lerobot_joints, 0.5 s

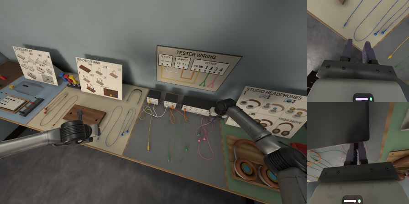R joints 51 48 -61 69 68 -80 31, 572 -436 52, -1 0 -100, -27 -96 0, 8. L joints 90 69 -111 130 -123 70 -96, 423 322 179, 30 7 -95, 26 -97 1, 30. Torso joints 396. Base. Head 0 54. Camera 233 0 735, 58 0 -81, 0 -100 0
{"right_j1.pos": 51.3, "right_j2.pos": 48.3, "right_j3.pos": -61.4, "right_j4.pos": 68.6, "right_j5.pos": 67.7, "right_j6.pos": -79.6, "right_j7.pos": 31.4, "right_grip.pos": 9, "left_j1.pos": 89.6, "left_j2.pos": 68.8, "left_j3.pos": -110.9, "left_j4.pos": 129.8, "left_j5.pos": -122.8, "left_j6.pos": 70.3, "left_j7.pos": -96.2, "left_grip.pos": 32, "t1.pos": 395.9, "forward.pos": 0.0, "left.pos": 0.0, "turn_left.pos": 0.0, "pan.pos": 0.0, "tilt.pos": 54.4}

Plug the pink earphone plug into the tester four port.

{"right_j1.pos": 52.9, "right_j2.pos": 46.1, "right_j3.pos": -61.4, "right_j4.pos": 63.9, "right_j5.pos": 67.4, "right_j6.pos": -79.5, "right_j7.pos": 28.9, "right_grip.pos": 0, "left_j1.pos": 89.6, "left_j2.pos": 68.7, "left_j3.pos": -110.9, "left_j4.pos": 129.6, "left_j5.pos": -122.7, "left_j6.pos": 70.3, "left_j7.pos": -96.3, "left_grip.pos": 32, "t1.pos": 395.9, "forward.pos": 0.1, "left.pos": 0.0, "turn_left.pos": 0.0, "pan.pos": -0.1, "tilt.pos": 54.4}
